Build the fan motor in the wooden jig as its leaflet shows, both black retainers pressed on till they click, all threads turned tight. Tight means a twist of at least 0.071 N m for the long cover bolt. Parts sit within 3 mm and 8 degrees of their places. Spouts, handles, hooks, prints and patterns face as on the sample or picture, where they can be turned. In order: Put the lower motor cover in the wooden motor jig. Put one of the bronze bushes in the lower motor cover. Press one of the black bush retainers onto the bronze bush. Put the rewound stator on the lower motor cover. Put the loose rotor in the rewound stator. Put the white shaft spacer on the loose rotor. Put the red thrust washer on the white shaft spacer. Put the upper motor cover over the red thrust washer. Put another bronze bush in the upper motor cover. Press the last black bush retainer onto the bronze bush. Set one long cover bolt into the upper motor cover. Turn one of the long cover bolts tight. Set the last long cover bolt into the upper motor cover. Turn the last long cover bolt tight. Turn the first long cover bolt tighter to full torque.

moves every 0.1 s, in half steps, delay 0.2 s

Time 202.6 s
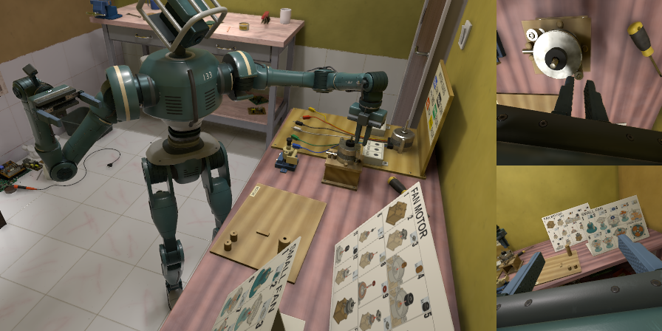C535 R393606459584507446446502416110e344677498 L598658512501600500586499449017e573628579

L500514500500448500500
L500506500500474500500
L500502500500492500500
hold
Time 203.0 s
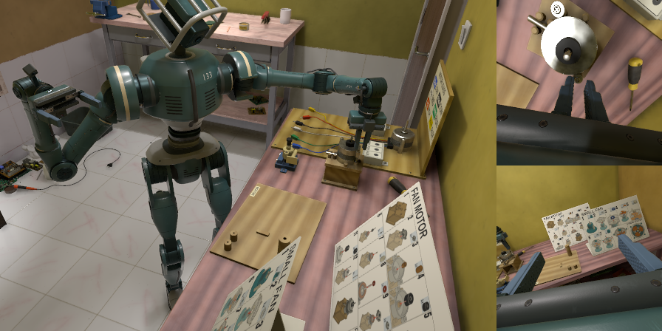C535 R393606459584507446446501416110e344677498 L598662512501600500600499496017e573629579

hold
L498508504
L496516505
L497514502
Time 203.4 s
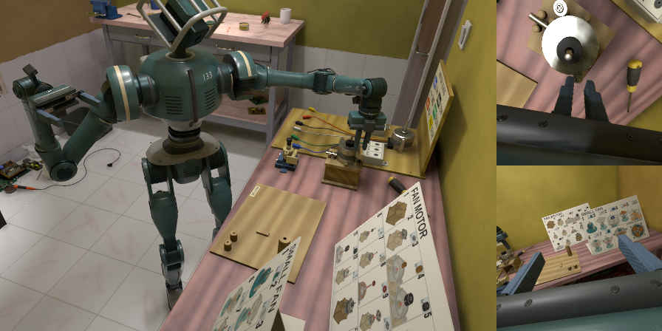C535 R393606459584507446446501416110e344677498 L598662512501600500600499497017e573629579

L499508498
hold
hold
hold
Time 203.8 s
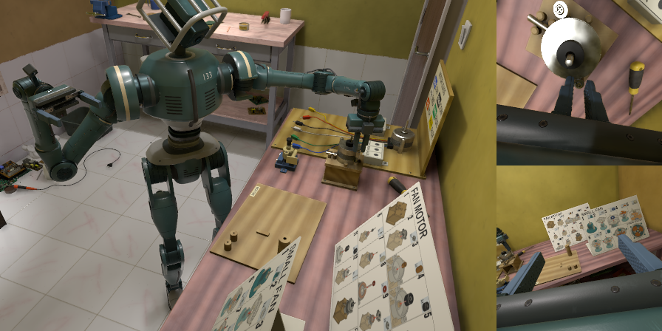C535 R393606459584507446446501416110e344677498 L598665512501600500600499497017e573630580

L500500500500546500491
L500500500500592500500
L500500500500606500500
L500500500499606498500
L500500500499606498500
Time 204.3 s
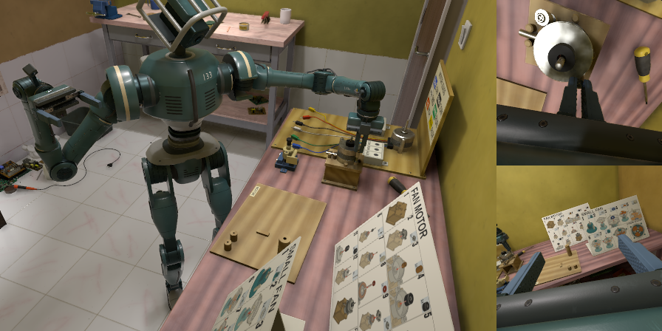C535 R393606459584507446446501416110e344677498 L598665512500600500589500454008e573630580

L498500501499610498500
L498500501500608500500
L498500501500608500500
L498500501501608497500e501492502
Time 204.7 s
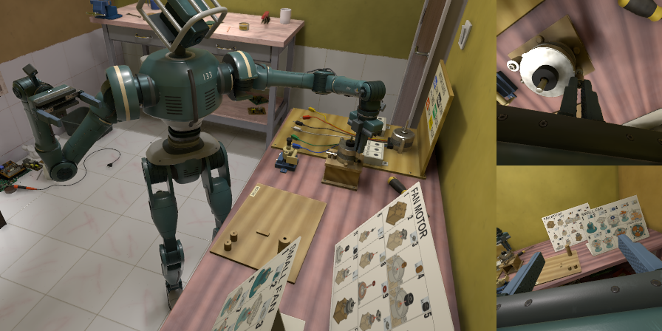C535 R393606459584507446446501416110e344677498 L598665512500600499537499407008e573630581

L499500503501608497500
L499500503500608500500
L498500501500606500500
L498500501500608500500
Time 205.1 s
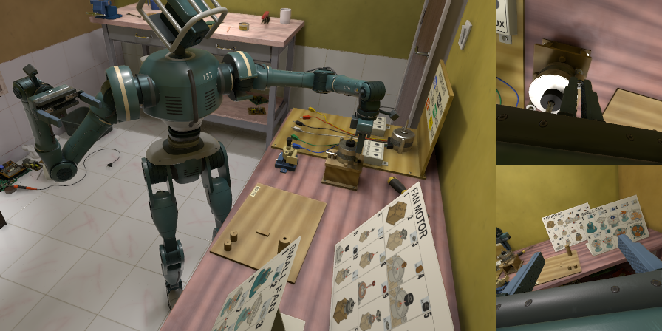C535 R393606459584507446446501416110e344677498 L598665512500600500448500415008e573629581

L498500501500608500500
L498500501500606500500
L498500501500606500500
L499500503499608498500
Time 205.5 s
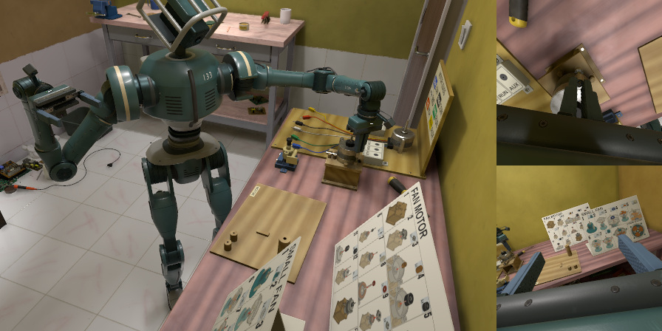C535 R393606459584507446446501416110e344677498 L598665512500600500405500470008e573629581

L499500503499608498500
L498500501502608499500
L500500500502608499500
L500500500500608500500
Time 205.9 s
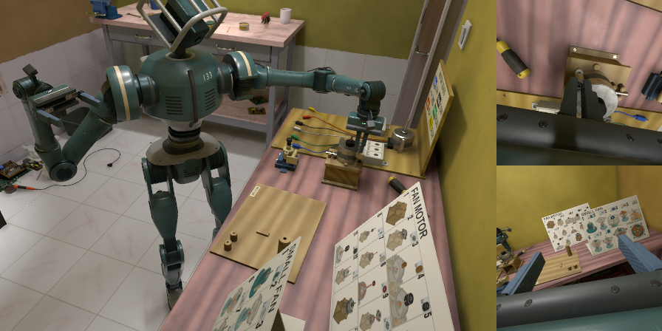C535 R393606459584507446446501416110e344677498 L598665512500600500413500549008e573629581

L500500500500610500500
L500500500499610498500e500492504
L500500500499608498500
L500500500500608500500
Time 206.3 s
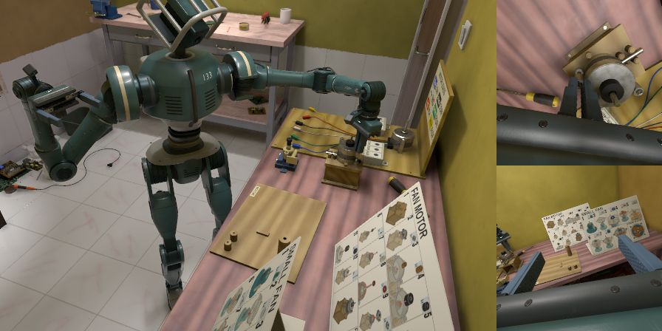C535 R393606459584507446446501416110e344677498 L598665512500600501477499597008e573629580

L500500500500608500500
L500500500499608498500
L501500502499600498500
L501500502500562500500
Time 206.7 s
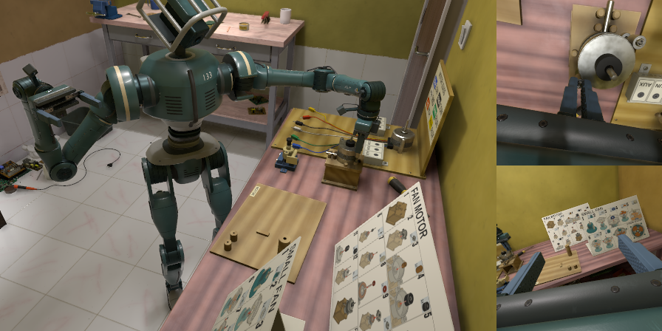C535 R393606459584507446446501416110e344677498 L597665512500600500563500577008e573628581

L500500500502520499500
L500500500
L500500500500500500500
L500500500500492500506
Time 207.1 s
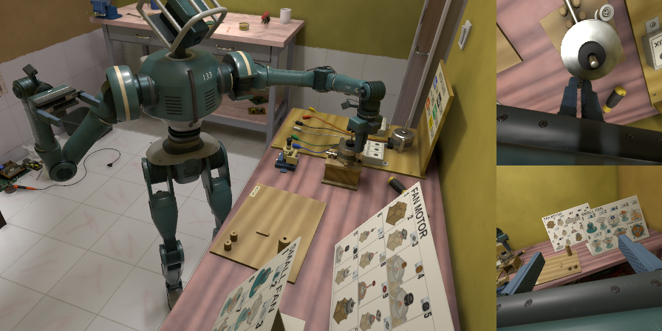C535 R393606459584507446446501416110e344677498 L597665512500600500588499548008e573628581

L500500500500454500500
L500500500501414502500
L500500500501394502500
L500500500500392500500
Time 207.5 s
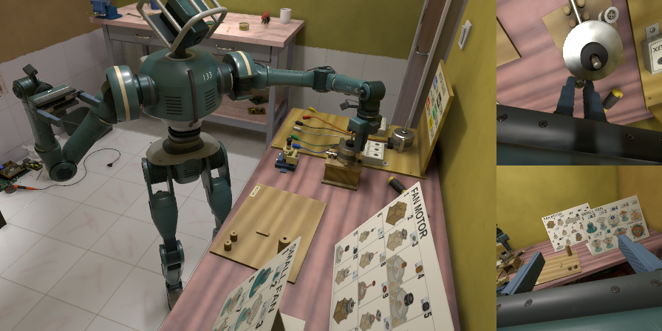C535 R393606459584507446446501416110e344677498 L597665512500600500573499568014e573628581

L500500500500390500500
L500500500498390501500
L500500500498390501500
L500500500501392502500e499496503
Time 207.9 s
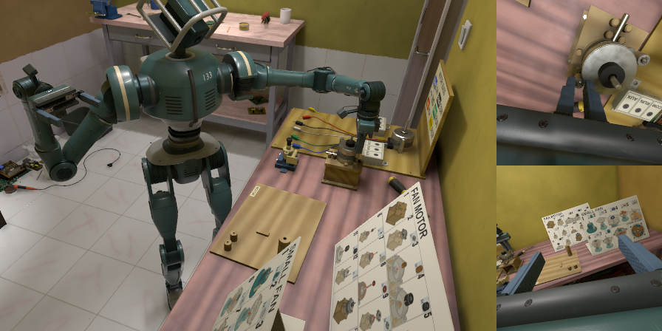C535 R393606459584507446446501416110e344677498 L598665512500600501510499599014e573628580

L500500500501390502500
L500500500500392500500
L500500500500392500500
L500500500501390502500
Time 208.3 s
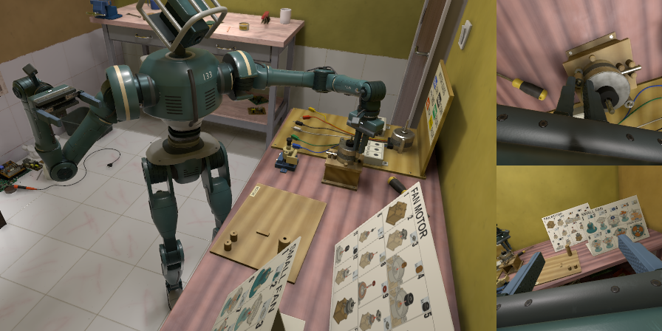C535 R393606459584507447446501416110e344677498 L598665512500600500433499574014e573628581

L500500500501390502500
L500500500500392500500
L500500500500392500500
L500500500500390500500
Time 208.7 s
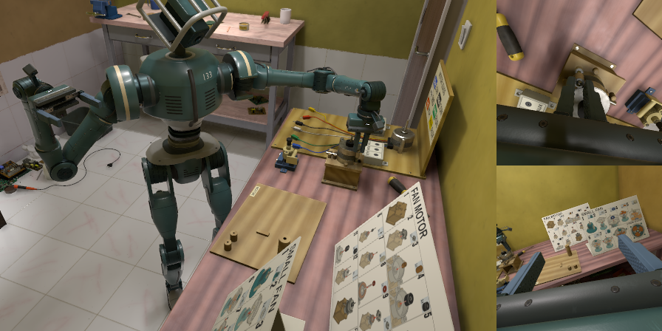C535 R393606459584507446446501416110e344677499 L598665512499600500400499501014e573629580

L500500500500392500500
L500500500499392503500
L500500500499390503500
L500500500500390500500e502494499
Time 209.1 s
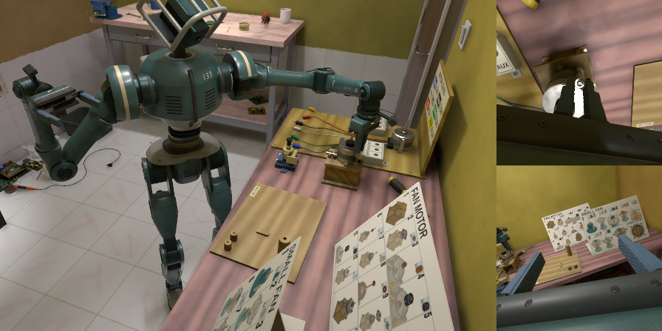C535 R393606459584507446446501416110e344677499 L598665512500600500432500427014e573629581

L499500498500392500500
L500498500501390502500
L500500500501390502500
L500502500501390502500
